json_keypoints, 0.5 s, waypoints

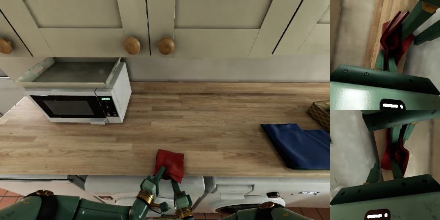R 310 -40 892, 96 26 -13, 13 4 99, 32. L 342 12 932, 87 -47 -16, -18 0 -98, 9. Base. Head 0 46. Camera 99 0 1583, 70 0 -72, 0 -100 0
{"right": {"points": [195.0, -70.6, 907.7, 306.6, -40.8, 866.2, 313.1, -38.8, 917.7]}, "left": {"points": [238.4, 68.8, 951.4, 339.7, 12.2, 917.9, 344.9, 12.1, 945.9]}, "base": [0.0, 0.0, 0.000], "head": [0.001, 0.799]}

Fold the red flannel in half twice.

{"right": {"points": [188.4, -76.0, 913.8, 300.6, -46.0, 876.8, 306.0, -44.3, 919.4]}, "left": {"points": [238.2, 68.6, 951.5, 339.8, 12.0, 919.2, 344.6, 11.9, 944.5]}, "base": [0.1, 0.0, 0.000]}
